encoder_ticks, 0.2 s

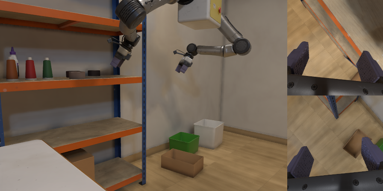R joints -47 -3 -3 142 17 -72 136, 182 -155 838, 39 33 -86, 64 -77 0, 94. L joints 21 62 -59 129 14 -82 -89, 386 326 879, 49 23 -84, 43 -90 0, 94. Torso joints 409. Base. Camera -404 1333 871, 51 -85 -14, -86 -51 0
1510,2008,2016,3662,2237,1233,3600,94,2286,2756,1379,3516,2213,1118,1034,94,409,0,0,2048

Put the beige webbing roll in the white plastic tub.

1510,2009,2016,3661,2237,1233,3600,94,2327,2799,1393,3437,2294,1248,925,94,409,0,0,2048
